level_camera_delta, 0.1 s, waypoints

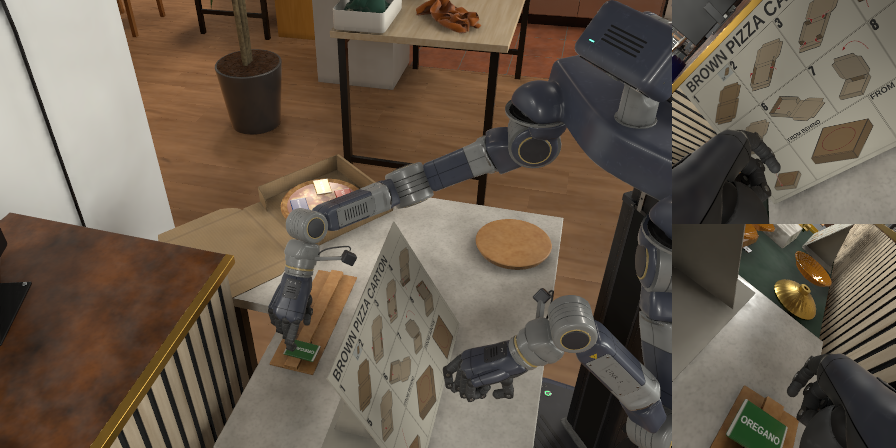R -132 1057 970, 0 100 0, -35 0 -94, 37, tips 16 11 114, 15 83 114, 6 44 74, -10 40 66, -22 39 60. L 192 975 744, -10 99 -4, 98 9 -16, 38, tips 15 -10 113, 15 -83 114, 6 -44 74, -10 -40 66, -21 -39 59. Base. Camera 1121, -3 62 79, 100 5 0

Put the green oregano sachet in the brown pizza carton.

R500507500500500500501t500501500i500500501m500500500r500500500l500500500 L500499501501501500499t500499499i500500500m500500499r500500500l500500500 B501500500
